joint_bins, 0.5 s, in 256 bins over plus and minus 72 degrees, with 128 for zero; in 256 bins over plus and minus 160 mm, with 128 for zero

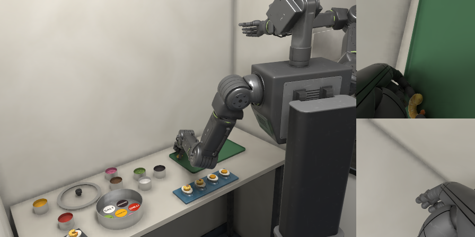R joints 129 37 -97 125 -136 62 10, 503 17 655, 51 86 -2, 83 -50 -25, 81, tips 13 -10 103, 18 89 104, 3 90 105, -11 90 102, -24 88 86. L joints 13 17 -6 73 9 -44 -17, 561 326 4, 9 33 -94, -97 26 0, 16, tips 14 -19 90, 14 -58 91, 5 -37 60, -8 -34 53, -18 -33 48. Torso joints 900. Base. Camera -883 573 871, 90 -16 -40, -20 -98 -6

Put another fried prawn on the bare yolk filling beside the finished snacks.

128 128 128 128 128 128 128 255 128 128 128 128 128 128 128 128 128 128 128 128 128 128 128 131 143 114 124 168 135 94 41 128 128 128 128 127 128 128 128 127 127 128 127 128 127 127 128 128 128 128
